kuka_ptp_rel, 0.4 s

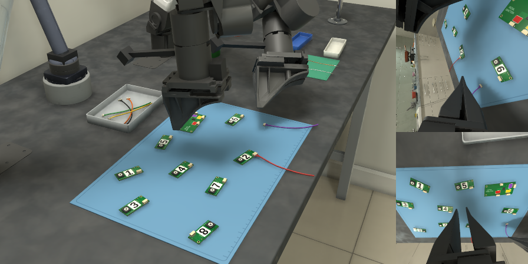R joints 39 22 91 62 95 28, 328 -76 60, 12 -1 -99, -17 98 -3, 18. L joints 15 18 124 -7 53 64, 427 59 57, 39 -73 -56, -33 45 -83, 0. Camera 683 -654 468, -40 74 -54, 88 47 -1

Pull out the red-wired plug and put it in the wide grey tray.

R: PTP_REL {A1 -4.25, A2 12.80, A3 -18.99, A4 5.16, A5 2.38, A6 11.67}
R: GRIP(17.3)
L: PTP_REL {A1 0.25, A2 0.00, A3 0.00, A4 -0.16, A5 0.32, A6 0.48}
